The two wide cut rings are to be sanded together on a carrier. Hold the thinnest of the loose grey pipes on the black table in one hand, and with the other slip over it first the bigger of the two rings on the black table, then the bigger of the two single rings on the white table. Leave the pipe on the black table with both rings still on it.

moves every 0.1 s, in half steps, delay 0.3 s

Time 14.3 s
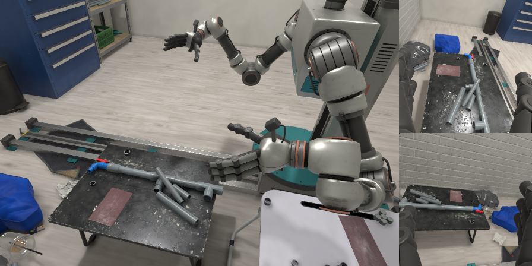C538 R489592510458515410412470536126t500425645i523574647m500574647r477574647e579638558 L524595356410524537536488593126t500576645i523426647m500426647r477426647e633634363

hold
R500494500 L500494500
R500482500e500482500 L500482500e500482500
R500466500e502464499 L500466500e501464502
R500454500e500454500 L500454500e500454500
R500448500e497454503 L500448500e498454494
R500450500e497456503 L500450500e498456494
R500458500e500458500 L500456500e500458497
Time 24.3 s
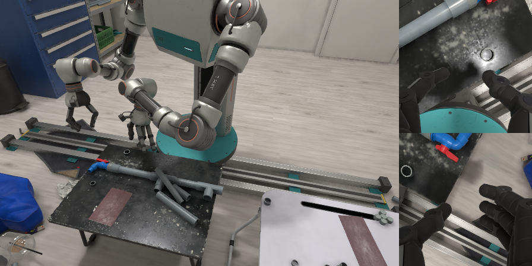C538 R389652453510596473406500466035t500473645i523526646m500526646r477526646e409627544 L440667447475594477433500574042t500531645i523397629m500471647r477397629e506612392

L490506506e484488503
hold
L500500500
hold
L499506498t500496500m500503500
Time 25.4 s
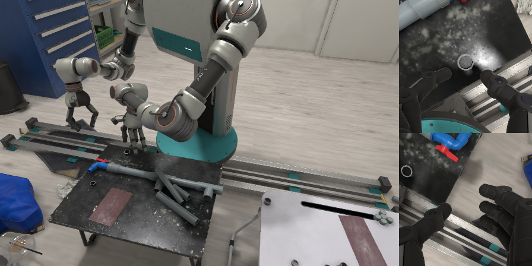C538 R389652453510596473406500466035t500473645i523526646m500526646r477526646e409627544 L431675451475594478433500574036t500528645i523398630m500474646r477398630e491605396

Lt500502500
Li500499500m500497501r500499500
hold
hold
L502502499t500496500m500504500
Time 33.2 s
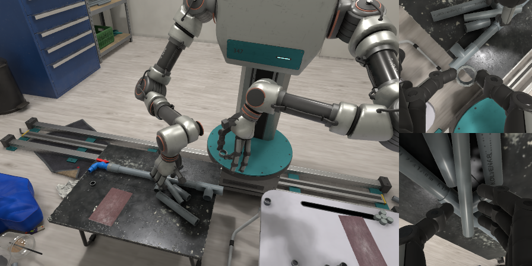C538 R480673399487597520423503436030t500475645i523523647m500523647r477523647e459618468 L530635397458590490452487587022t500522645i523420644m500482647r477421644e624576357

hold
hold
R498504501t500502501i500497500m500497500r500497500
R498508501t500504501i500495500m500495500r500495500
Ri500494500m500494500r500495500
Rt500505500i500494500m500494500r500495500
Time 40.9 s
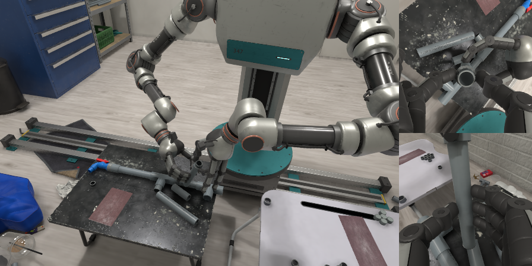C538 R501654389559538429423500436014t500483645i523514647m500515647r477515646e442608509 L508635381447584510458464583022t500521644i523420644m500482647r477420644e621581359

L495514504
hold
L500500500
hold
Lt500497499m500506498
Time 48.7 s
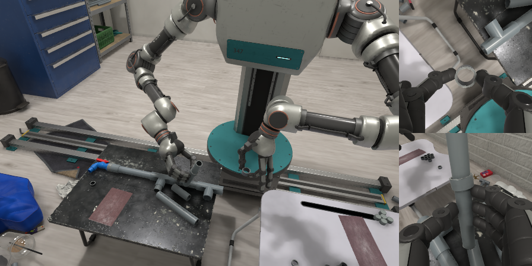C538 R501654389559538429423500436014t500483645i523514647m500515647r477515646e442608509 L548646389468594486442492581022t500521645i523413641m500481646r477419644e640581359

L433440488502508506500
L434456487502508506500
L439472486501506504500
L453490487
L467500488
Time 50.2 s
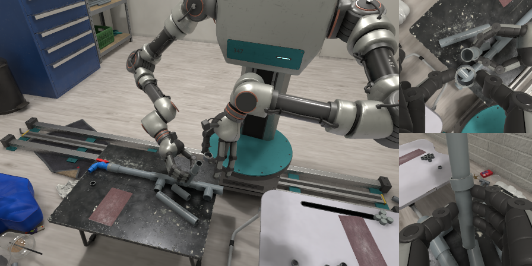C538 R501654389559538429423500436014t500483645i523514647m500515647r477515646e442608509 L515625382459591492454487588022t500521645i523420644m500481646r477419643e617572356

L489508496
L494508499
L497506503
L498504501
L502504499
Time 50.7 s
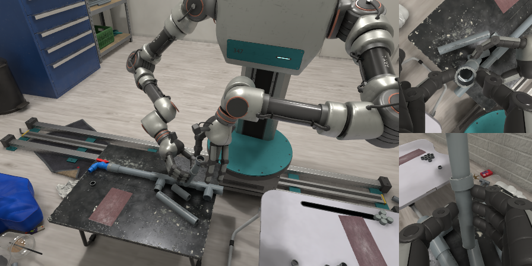C538 R501654389559538429423500436014t500483645i523514647m500515647r477515646e442608509 L510627379460591492453487588022t500521645i523420644m500481646r477419643e612573357

L503504497
L502504496
L500504497501500502500
L502504499504500502500
L502504499512502505500
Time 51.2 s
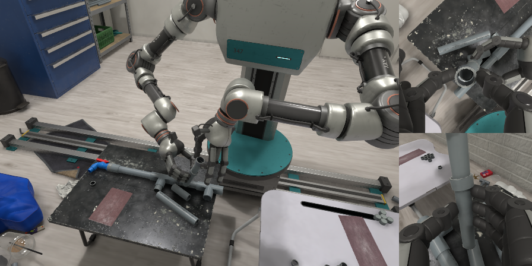C538 R501654389559538429423500436014t500483645i523514647m500515647r477515646e442608509 L510627379459591492453487588022t500521645i523420644m500481646r477419643e613573357

L500506497520504512500
L500508497524502514500t500493498m500510497r500501501
L500510497523502512500t500492498i500501500m500512496r500502501
L499508498515502508500
L498508501509502505500i500502501r500502501
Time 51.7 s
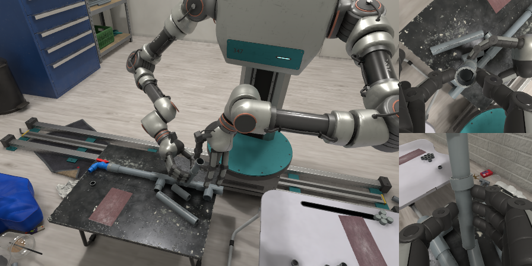C538 R501654389559538429423500436014t500483645i523514647m500515647r477515646e442608509 L510629379454589503456474586022t500521645i523420644m500481646r477419643e617576357

Lr500502501
Lt500494498m500509497r500501501
Li500499500r500499500
hold
L498502501i500498499
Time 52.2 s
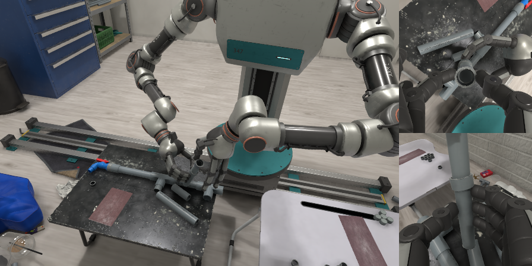C538 R501654389559538429423500436014t500483645i523514647m500515647r477515646e442608509 L510630379449585513459463583022t500521645i523422645m500481646r477421645e622581359

L495510504
L495520507
L492528509
L489534512
L491530510
L495522507
L498512504
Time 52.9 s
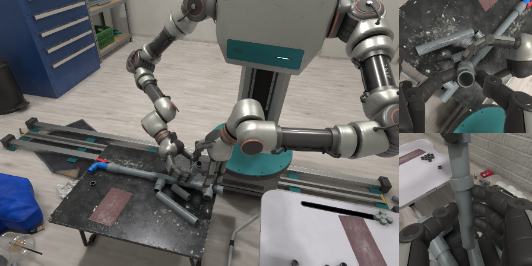C538 R501654389559538429423500436014t500483645i523514647m500515647r477515646e442608509 L509634380449585513459463583022t500521645i523420644m500481646r477420644e620583360

hold
hold
hold
L498502501t500497499m500505499
L498504501t500499500m500501500
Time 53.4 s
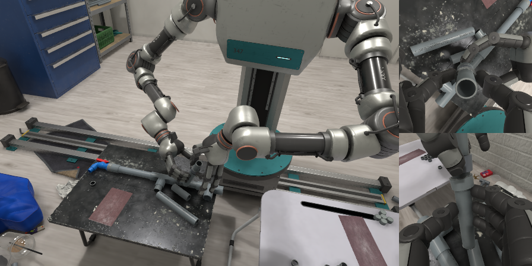C538 R501654389559538429423500436014t500483645i523514647m500515647r477515646e442608509 L507639382449585513459463583022t500521645i523420644m500481646r477420644e619586362

L498504501t500501500m500499500
L501500502t500502500m500499500
L513492503t500503500m500498500
L527484504t500503500m500497500
L542474504499498498500t500508500i500491495m500492500r500491495
L555466506i500485491r500486492
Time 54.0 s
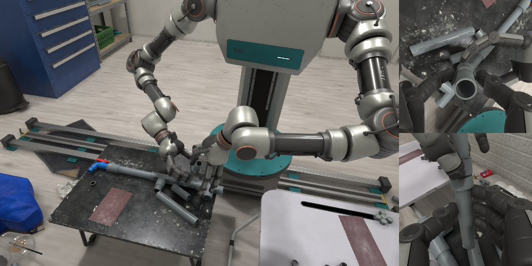C538 R501654389559538429423500436014t500483645i523514647m500515647r477515646e442608509 L507640383449585513459463583026t500523645i523420644m500479647r477420644e619586362

L569464505495496494500t500505500i500484490r500484490
L578466500491492489500i500486490r500487491
R495500504505500503500 L582470492487488485500i500491493r500490492
R490500506511500507500 L581474485483484480500i500494495r500493494
R484502508516500513500 L581478482479484478500
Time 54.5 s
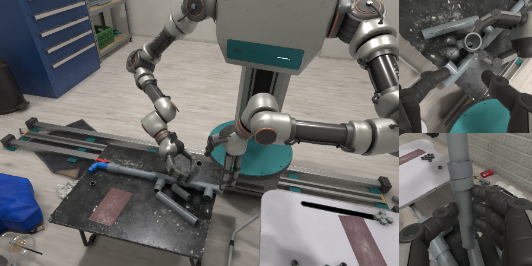C538 R501654389559538429423500436014t500483645i523514647m500515647r477515646e442608509 L522632384451587508455467583041t500530645i523406636m500472647r477407637e630582359

R476504512521500516500 L578480482479484478500i500498498
R470504514527500519500 L568484482483484480500r500499499
R467504514531500521500 L558488485487486482500
R469504516531500521500 L542490488488490486500e505474493
R469504516529500523500 L528492493492494491500
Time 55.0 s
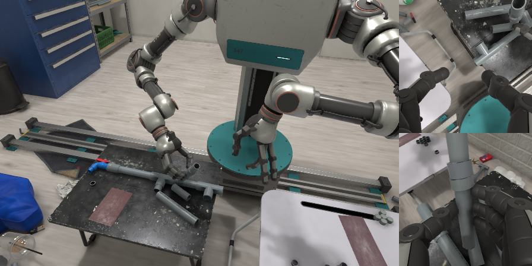C538 R496654391554553435423501436014t500483645i523514647m500515647r477515646e443608510 L544625380467593488440489579041t500530645i523398630m500471647r477398630e640572356

R469506516531500521500 L513496497
R470508514531500521500
R472508513531500521500 L500502500499500498500
R475512513531500521500 L500500500
R476516512531500521500
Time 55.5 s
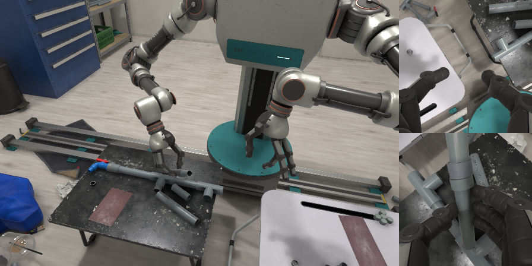C538 R487656396541579454422503437014t500483645i523514647m500515647r477515646e439605505 L553623377476595479434500575041t500530645i523398629m500471647r477398629e642567355

R478520511530498524500
R482526507530498524500
R488536505529500523500
R496548501529500523500
R500552497529500523500
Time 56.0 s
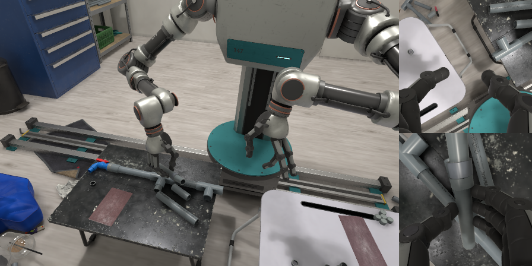C538 R480661399522595478422504437014t500483645i523514647m500515647r477515646e438605494 L553623377476595479434501575041t500530645i523398629m500471647r477398629e642567355

R503546495530500524500
R505538496529500523500
R505528496525500521500
R503520497521500519500
R502514499517500514500
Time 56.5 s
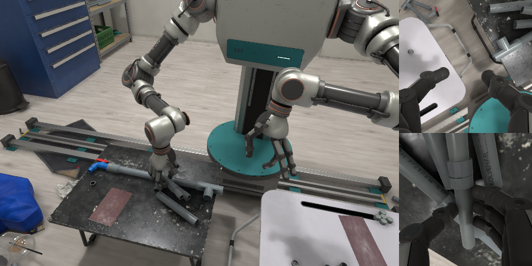C538 R479674400501600506421504439014t500483645i523514647m500515647r477515646e445610477 L553623377476595479434501575041t500530645i523398629m500471647r477398629e642567355

R502508499512500511500e510500471
hold
hold
hold
R500504500t500512496i500493498m500492497r500493498
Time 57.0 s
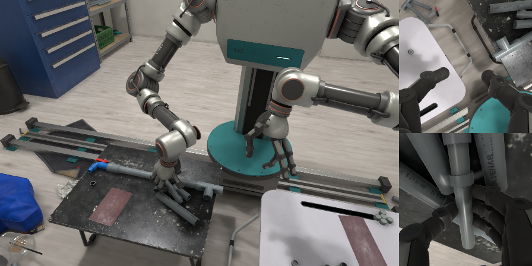C538 R479677400486597522421502439014t500483645i523514647m500514647r477514645e452612465 L553623377476595479434500575041t500530645i523398629m500471647r477398629e642567355

R502504499t500499500i500499500m500499500r500499500
Ri500501500m500501500r500501500
Rt500499500i500502500m500502500r500502500
Rt500499500i500503500m500503500r500503500
Rt500498500i500503500m500503500r500503500
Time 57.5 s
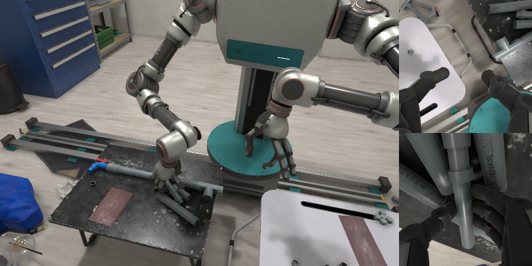C538 R479677399486597522421502439016t500481646i523514647m500515647r477515646e452612464 L553623377476595479434500575041t500530645i523398629m500471647r477398629e642567355

Rt500493500i500508500m500508500r500507501
R500502500t500492500m500506500r500508501
R503488497t500492499i500505500r500510501
R503470495t500493500r500509501
R504452492496500495500t500498500r500502501
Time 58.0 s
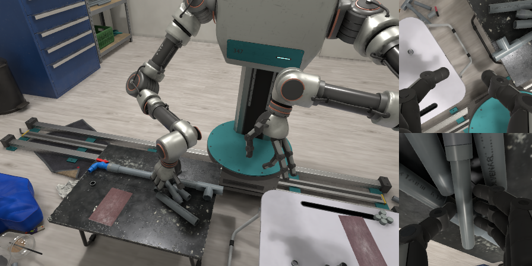C538 R479678399486597522421502439024t500479645i523520647m500520647r477518646e452612464 L553623377476595479434500575041t500530645i523398629m500471647r477398629e642567355

R504440492490500491500t500501500r500498500e471476506
R502440496481498487500t500502500e453464521
R500444500475498482500t500502500e449468542
R498448504472500479500e456476557
R498450504471500477500
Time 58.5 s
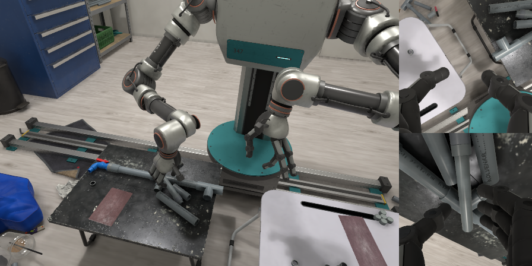C538 R480666398491598516421502439033t500473645i523523647m500523647r477525647e449610464 L553623377476595479434500575041t500530645i523398629m500471647r477398629e642567355

R498452504471498480500
R498452504471498480500e477488566
R498456504473498481500e482490562
R498462504477498482500
R498472501483500488500
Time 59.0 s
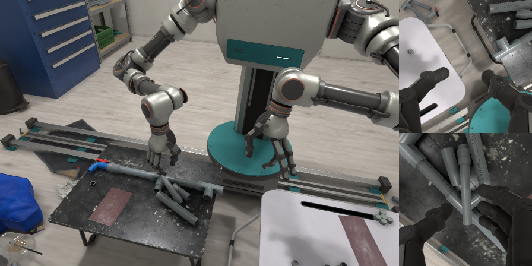C538 R481652398509599489422500437031t500474645i523523647m500523647r477524647e438603479 L553623377476595479434500575041t500530645i523398629m500471647r477398629e642567355

R498482501488500492500
hold
hold
hold
R500500500
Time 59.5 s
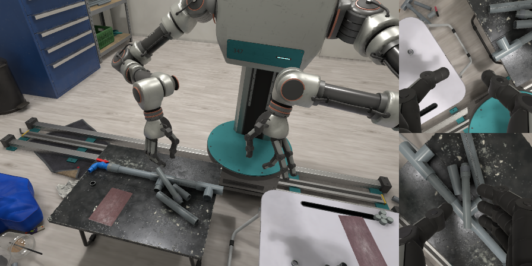C538 R480644398521594473423499436031t500474645i523523647m500523647r477524647e433600491 L553623377476595479434500575041t500530645i523398629m500471647r477398629e642567355

hold
hold
hold
hold
hold
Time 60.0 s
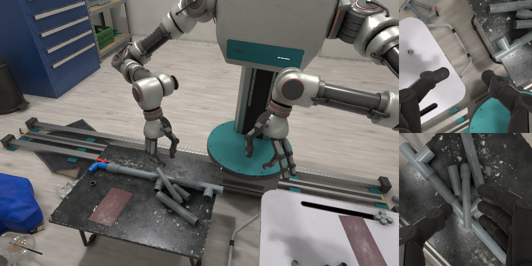C538 R480644398521594473423500436031t500474645i523523647m500523647r477524647e433599491 L553623377476595479434500575041t500530645i523398629m500471647r477398629e642567355

hold
hold
hold
hold
hold
